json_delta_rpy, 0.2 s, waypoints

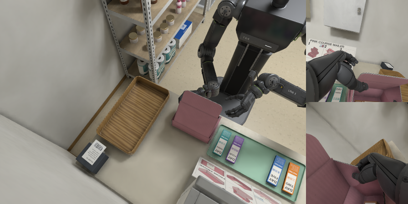R 568 -195 130, 100 -2 -1, -2 -100 1, 0, tips 13 36 103, 17 47 104, 3 47 104, -11 47 102, -17 46 91. L 544 11 283, 41 -74 -54, -91 -36 -20, 62, tips 13 -2 104, 17 -77 105, 4 -77 105, -11 -77 102, -23 -75 91. Base. Camera 1035 -6 1162, -34 -29 -89, -53 85 -7

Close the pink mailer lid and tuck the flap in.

{"right": {"position": {"x": 0.4, "y": 0.1, "z": -9.2}, "rotation": {"roll": 0.9, "pitch": -1.5, "yaw": 0.0}, "thumb": {"thumb_x": 1.2, "thumb_y": 13.0, "thumb_z": -5.0}, "index": {"index_x": 0.0, "index_y": -6.0, "index_z": -2.0}, "middle": {"middle_x": 0.0, "middle_y": -4.0, "middle_z": -1.0}, "ring": {"ring_x": -0.1, "ring_y": -2.0, "ring_z": -0.9}, "little": {"little_x": -5.4, "little_y": 0.3, "little_z": 0.3}}, "left": {"position": {"x": 32.5, "y": -57.9, "z": 27.9}, "rotation": {"roll": 16.4, "pitch": 2.5, "yaw": -4.7}, "thumb": {"thumb_x": 0.0, "thumb_y": -0.1, "thumb_z": 0.0}, "index": {"index_x": 0.0, "index_y": -0.4, "index_z": -0.2}, "middle": {"middle_x": 0.0, "middle_y": 0.2, "middle_z": 0.1}, "ring": {"ring_x": 0.0, "ring_y": -0.2, "ring_z": 0.0}, "little": {"little_x": -0.6, "little_y": -2.8, "little_z": -1.2}}}
